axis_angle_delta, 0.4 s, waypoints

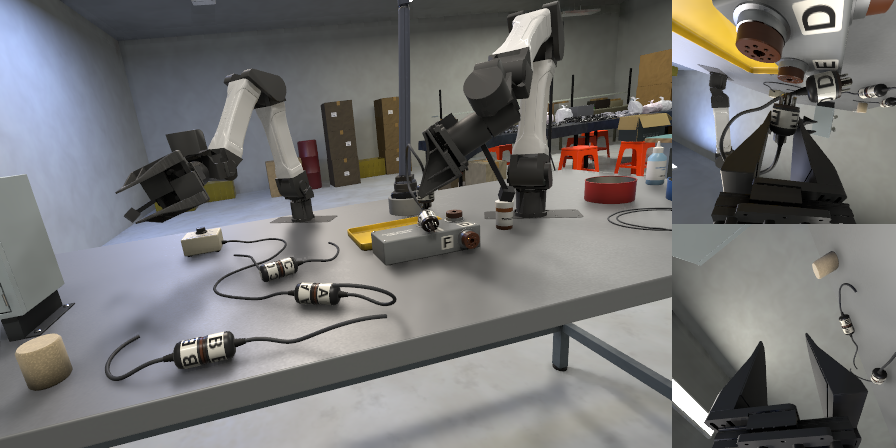R 556 -351 167, 93 36 -5, -16 26 -95, 54. L 299 98 116, 6 -87 -50, 100 6 1, 31. Camera 977 197 250, -89 -38 -26, -36 92 -12

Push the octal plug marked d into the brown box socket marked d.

right position: -1.3 4.1 0.3; rotation: 0.62 0.59 0.51 10.0; gripper: 5.5
left position: 1.0 0.4 3.6; rotation: 0.49 -0.87 -0.01 0.5; gripper: 2.1
